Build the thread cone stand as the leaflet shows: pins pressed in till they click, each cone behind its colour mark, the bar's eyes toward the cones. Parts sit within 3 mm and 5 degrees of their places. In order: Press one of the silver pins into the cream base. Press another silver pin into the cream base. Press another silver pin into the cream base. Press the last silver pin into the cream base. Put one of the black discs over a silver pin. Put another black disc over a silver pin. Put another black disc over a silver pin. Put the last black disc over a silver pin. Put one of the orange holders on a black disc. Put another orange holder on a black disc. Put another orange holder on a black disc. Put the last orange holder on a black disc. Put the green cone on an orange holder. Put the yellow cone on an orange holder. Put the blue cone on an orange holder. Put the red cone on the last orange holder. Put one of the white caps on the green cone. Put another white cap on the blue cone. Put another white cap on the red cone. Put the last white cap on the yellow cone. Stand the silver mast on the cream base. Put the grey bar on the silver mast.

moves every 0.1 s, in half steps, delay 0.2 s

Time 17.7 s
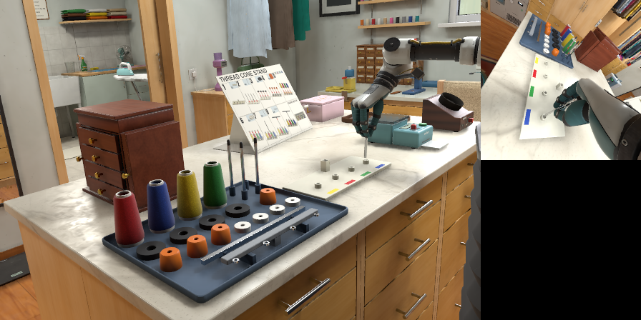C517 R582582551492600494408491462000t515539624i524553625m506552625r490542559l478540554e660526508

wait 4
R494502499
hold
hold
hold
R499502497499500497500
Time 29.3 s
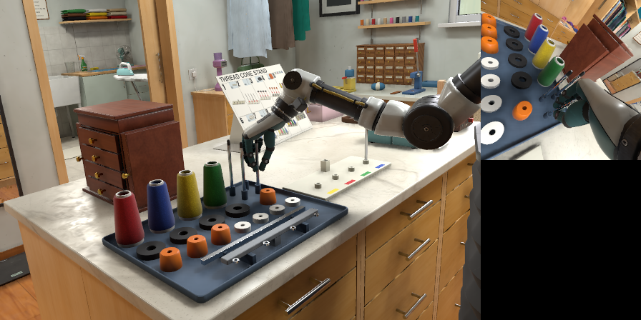C517 R501588511491600496400491497000t516537625i524552626m506552626r490541566l478539560e591558467

hold
Rt500507498i499496499m500496498l501500497
R501498498r500500497
R501482498l500500498
R499464497r500500497l500500498
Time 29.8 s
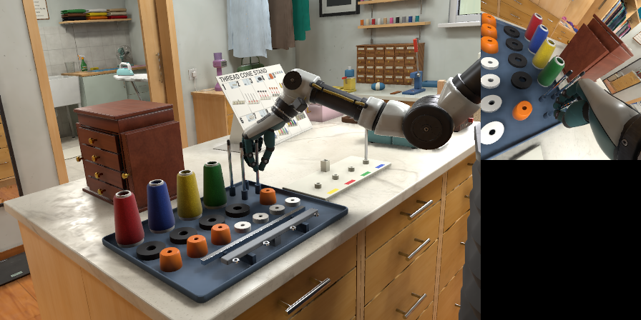C517 R501588511491600496400491497000t515538624i524551625m506551625r490541563l479539557e591558467

R499454497
R504458498
R519472504500498500500r499501499l500501499
R537484512500494500500
R563494523500490500500
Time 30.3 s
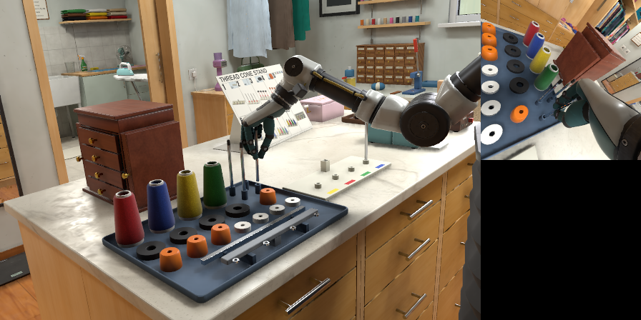C517 R501579511491600496400491497000t515538624i524551625m507551625r490541560l479539555e590556468

R586498532500486500500
R597500536500484500500
R601500538500484500500
R602502536498484499500
R602504536498484499500
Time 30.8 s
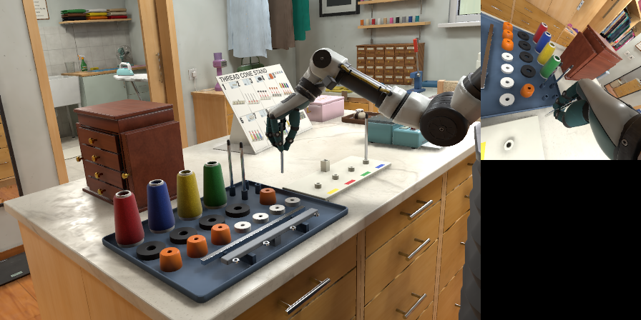C517 R518578517491600496401491488000t515538624i524551625m507551625r490541559l478540554e605559479

R599504537498484499500
R601502538498484499500
R601502538498484499500
R601504538500484500500
R593508536500486500500
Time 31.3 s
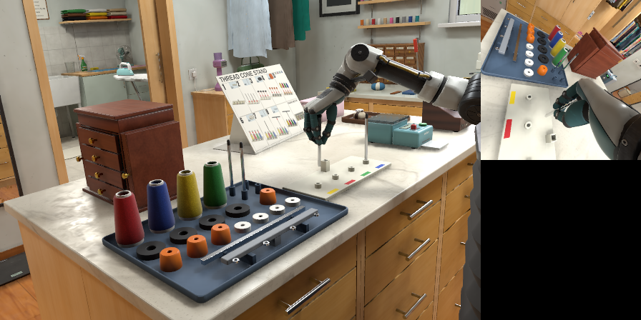C517 R547578528493600494404491473000t515538624i524551625m507551625r490541559l478540554e633553495

R581510531498488499500
R557514522498490499500
R534518513500494500500
R514514504
hold
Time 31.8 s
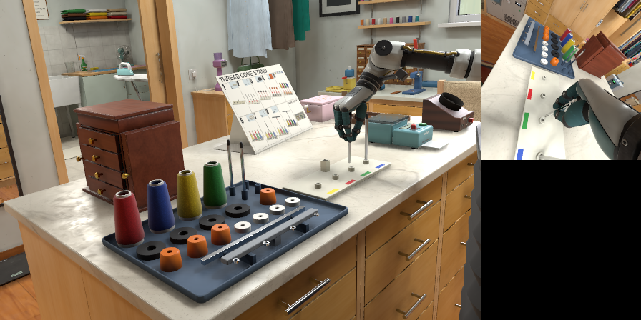C517 R567580536493600493408491462000t515538624i524551625m507551625r490541559l478540554e655536505

hold
hold
R498502499
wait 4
R497502498
hold
hold
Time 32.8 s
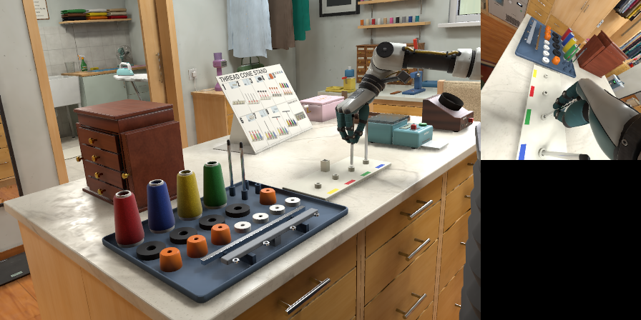C517 R568582537493600493408491462000t515538624i524551625m507551625r490541559l478540554e657535505

hold
R498504499
R497506498
R497508498
R497510498
R498512499
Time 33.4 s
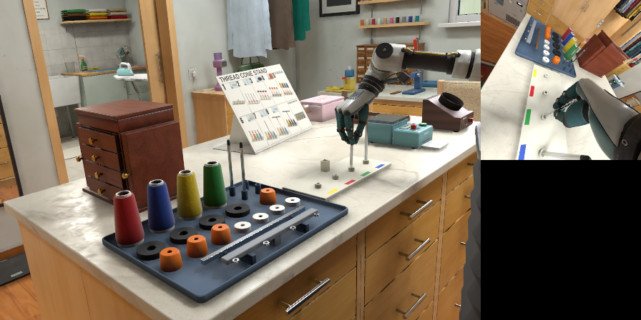C517 R568582537493600493408491462000t515538624i524551625m507551625r490541559l478540554e656536505

R498512499
R498516499501500498500
R497518498502500497500
R495512497
hold
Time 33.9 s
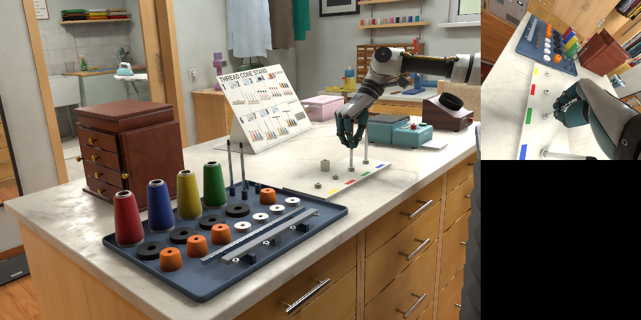C517 R568585537494600494408492462000t515538624i524551625m507551625r490541559l478540554e655538504

hold
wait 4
R498506499499500502500
R498508499
R500512500499500502500
R498516499
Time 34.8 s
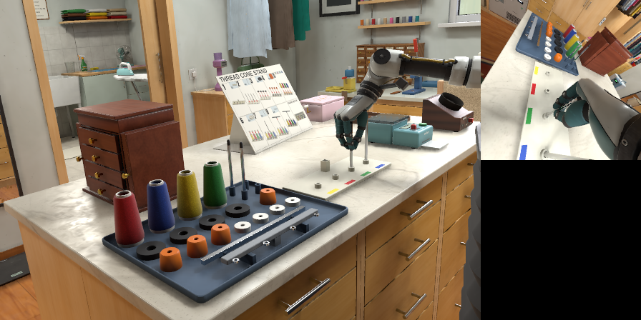C517 R567586537494600494408492462000t515537624i524550625m506551625r490541559l478540554e654539503

R498522499
R498526499
R498524499
R498526496
hold
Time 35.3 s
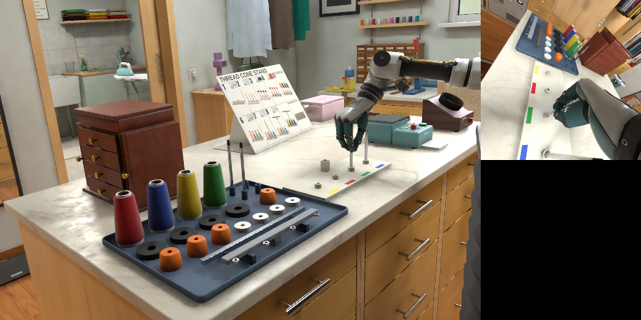C517 R567588537493600494408492462000t515537624i523550625m506549624r490541559l478540554e653540502

hold
R498512499
R498502499
R498496499
R498490496
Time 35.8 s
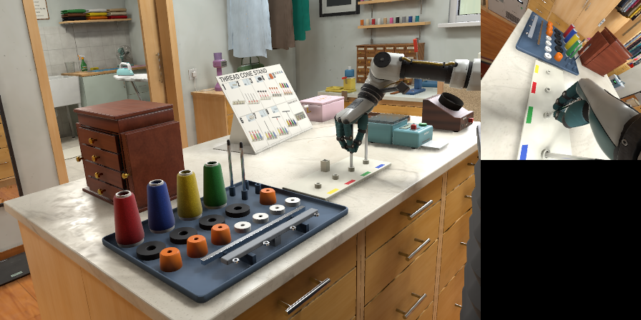C517 R567588537493600495408492462000t515536624i523550625m506548624r490541559l478540554e653541502

R498488496
R497488498
hold
R498494499
hold
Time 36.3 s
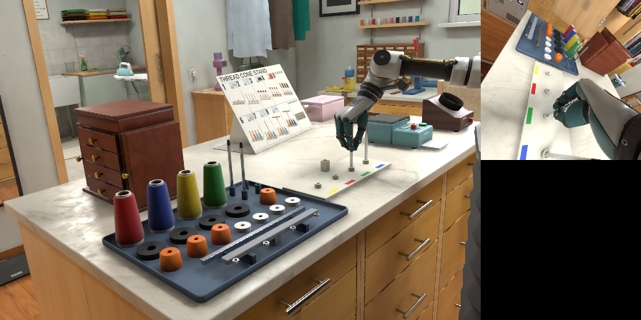C517 R567587537494600494408492462000t515537624i524550625m506549625r490541559l478540554e654539503

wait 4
Rt500503499i500498499m500499499
R498496499t500499500i500499500m500499500
Rt500498500i500502500m500502500
R497494501t500496500i500505500m500505500
R489482510501496503500t500490499i499513499m501516500r500500502l500500501
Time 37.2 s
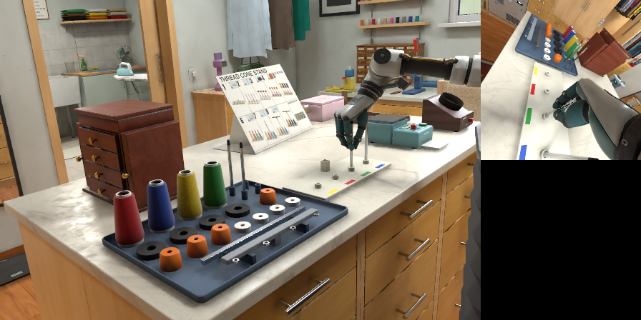C517 R567586537493600494408491462000t515536625i524552626m506549625r490541559l478540554e654539503

R481462524503494506500t500489500i500517500m500517501r500500503l500500503
R465438535505494508500t500495500i499512500m500512501r500500503
R452422542504494509500i500505500r500500503l500500503
R436416534506494510500i500499500
R423422520507498509500r500500502
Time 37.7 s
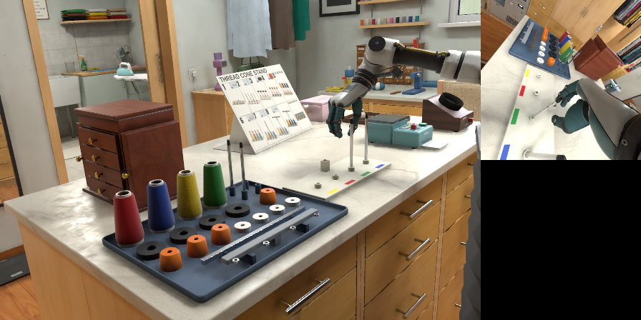C517 R564578542490599495410489459027t515525624i524568626m507566625r490541562l478540556e649538505

R410434498507502509500r500500502l501500501
R401448479506506506500
R398466461505510503500r500499501
R398478449503512502500r500499501l500499501
R399488443502514501500
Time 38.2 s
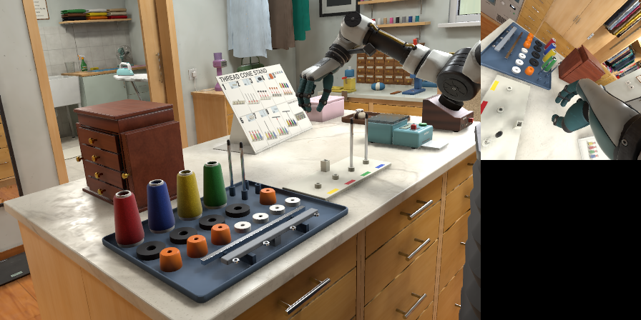C517 R540558544482598500411484458025t515527624i524567626m507567625r490541565l479540559e625539505

R399490439500512500500
R399492436500512500500
R399494436499510497500
R400496437497508494500
R401498435495506492500
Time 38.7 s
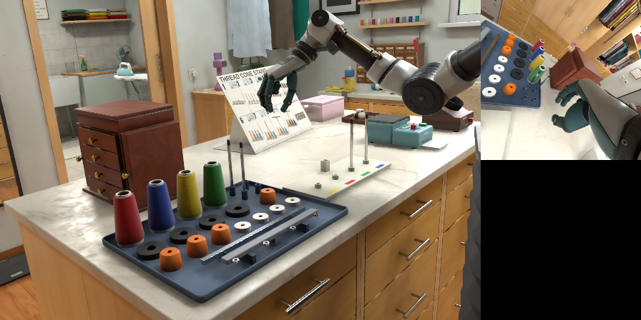C517 R514555530482598502407484468025t515527624i524567626m507567625r490540566l478539560e600544492

R406508435493504491500
R407522436492502490500
R424548448492502493500
R444574460494500494500
R470598476
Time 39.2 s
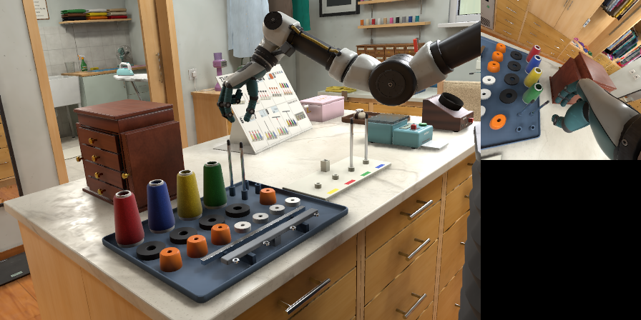C517 R489557514490599496404490473025t515527624i524567626m507567625r490540566l478539560e576536478

R488604488
R500594496
R503568499
R501536498
R501512498
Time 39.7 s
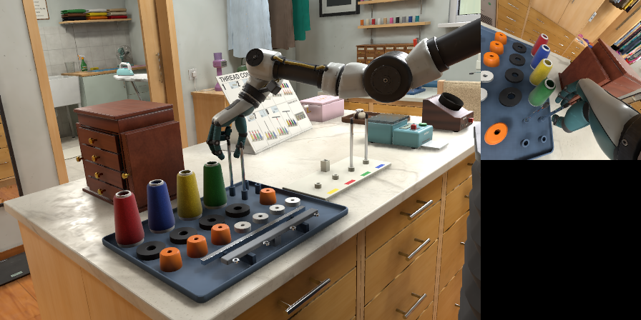C517 R483580510493600494404491473025t515527624i524567626m507567625r490540566l478539560e572533473

hold
R502500497500502500500
R501500498
hold
R501500498
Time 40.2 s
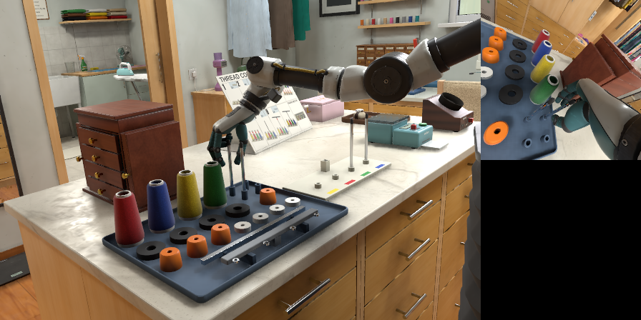C517 R483583510492600494404491474025t515527624i524567626m507567625r490540566l478539560e572534473

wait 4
R502498497
hold
R504500498
hold
hold
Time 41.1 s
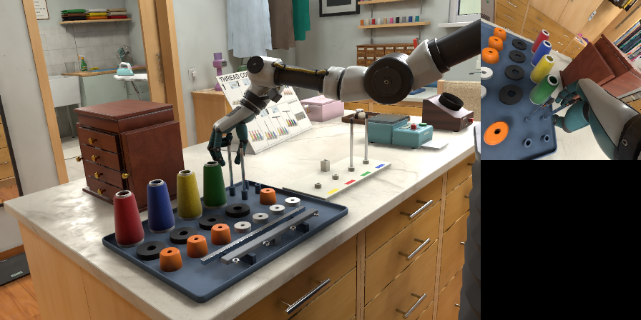C517 R483583510492600494404491474025t515527624i524567626m507567625r490540566l478539560e572534473

hold
R502514497
R502526497502500501500
R503528495
R502520497
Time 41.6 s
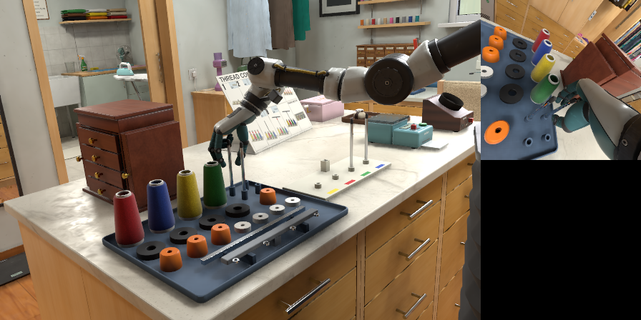C517 R484585510492600494404491474025t515527624i524567626m507567625r490540566l478539560e572535473

hold
R501504498
hold
hold
Rt500505500i500494500m500495500
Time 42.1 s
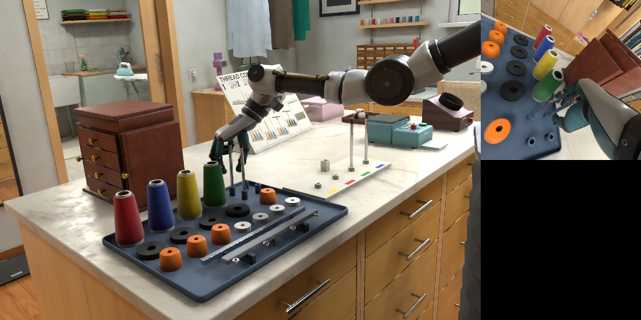C517 R484588510492600494404491474025t515527624i524567626m507567625r490540566l478539560e573535473

R502502497
Rt500505500i500494500m500494500
Rt500504500i500494500m500494500
Rt500504500i500494500m500494500
Rt500504500i500494500m500494500
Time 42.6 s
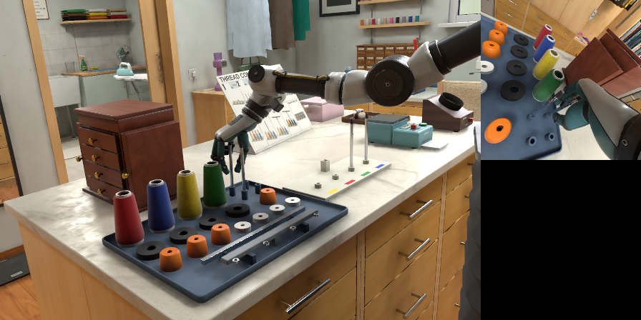C517 R484588510492600494404491474014t515532624i524560626m507561626r490540566l478539560e573535473

Rt500504500i500494500m500494500
Rt500505500i500495500m500494500
Rt500505500
Rt500503499i499497499m499498499
Rt500505498m499498498r500501498l501500498
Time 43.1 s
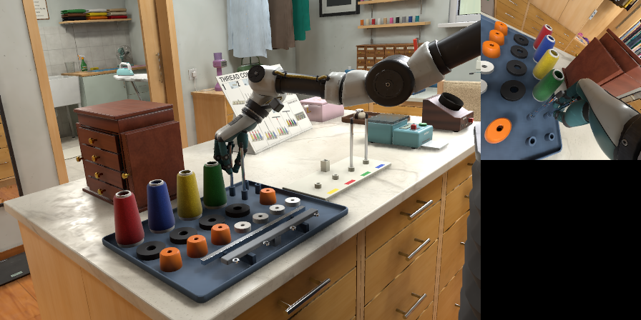C517 R484588510492600494404491474002t515537625i524553626m507553626r490540566l478539560e573535473

Rt500507498i499497499m499495498r500500497
Ri500496499l501500497
Rr500500497
Rl500501498
R499498497i499496499r500501498
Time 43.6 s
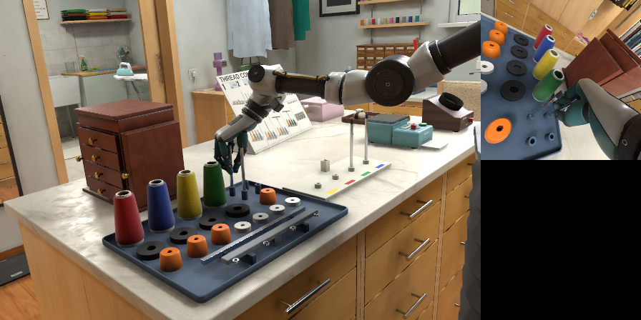C517 R484588510492600494404491474000t515538625i524550626m506551626r490540563l479539557e573535473

R499480497
R501460498
R504454498
R508460498
R530472504501502498500
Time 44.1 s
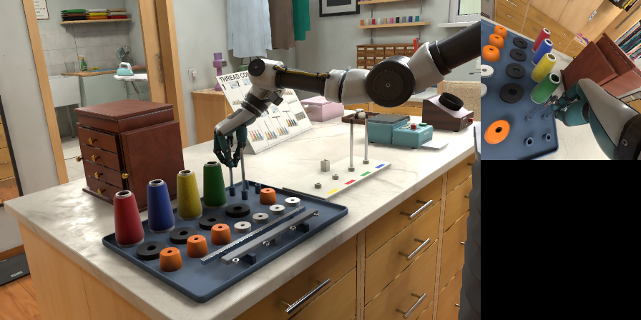C517 R484583510492600494404491474000t515538625i524548625m506551626r490541561l479540555e573536473

R557484510501506498500
R589498515500508500500
R608500517500510500500l500500499
R617502518498512499500t500507498i499498499m500496498r500501499
R619502519498512499500r500501498
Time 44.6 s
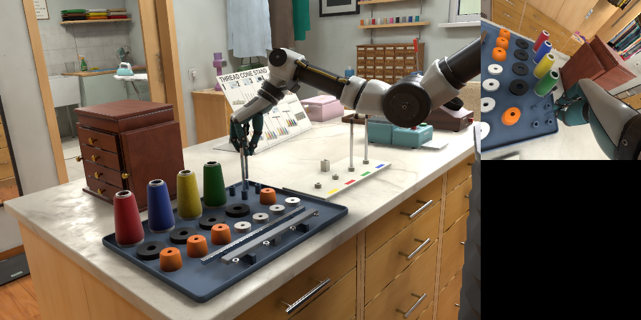C517 R497578513492600496403491478000t516538625i524548625m506551626r490541561l479540555e582547473

R618504521498512499500
R618504521498512499500l501501499
R618504521498512499500
R616504520498510499500
R613508517498510499500
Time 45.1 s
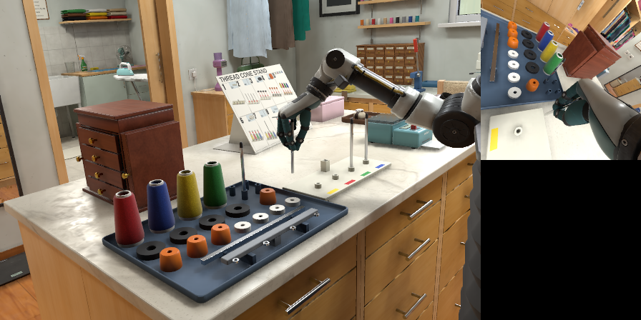C517 R528578518491600496401491489000t516539625i524548625m506551626r490542559l479541554e612561481

R600512515498510499500
R573516510
R544518505500504500500t499505498m500497498
R518514501l500499501
Rr500499501
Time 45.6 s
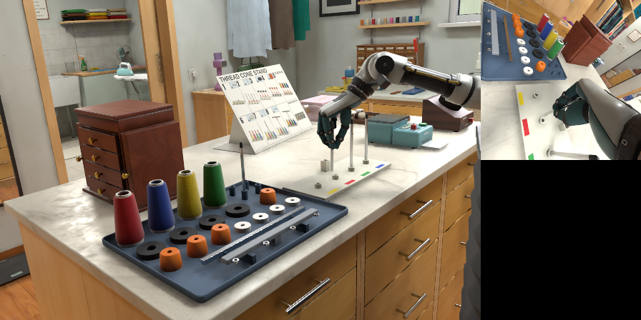C517 R553581522491600496400491497000t516539625i524548625m506551626r490542559l479541554e650553493

hold
hold
hold
hold
hold
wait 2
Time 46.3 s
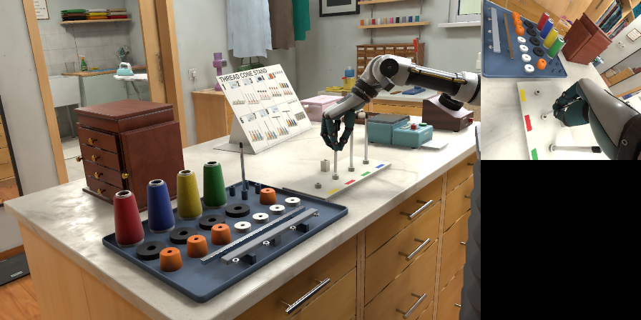C517 R554582523491600497400491497000t516539624i524548625m506551626r490541560l478540555e654550494

R496502500
hold
hold
R498502499
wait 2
R498504499501500498500
R497504501500500496500
R497504501501500494500
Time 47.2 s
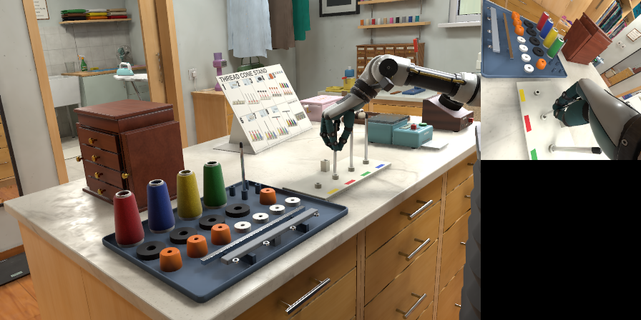C517 R554582523491600497400491497000t516539624i524548625m506551626r490541560l478540555e653551494

R497504501
R497508501502500497500
R497508501
R498510499
R499512497
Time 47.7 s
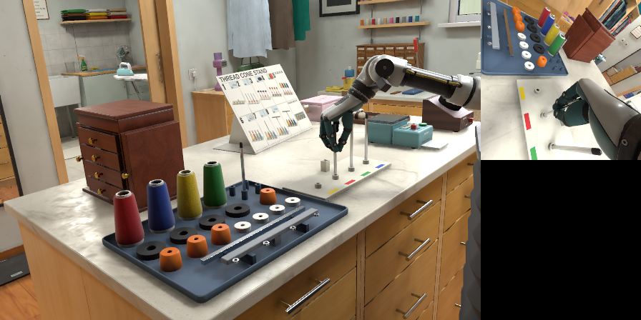C517 R553583524495600498400495497000t516539624i524548625m506551626r490541560l478540555e650553493

R499516495498500499500
R500518493497500501500
R499512495
hold
hold
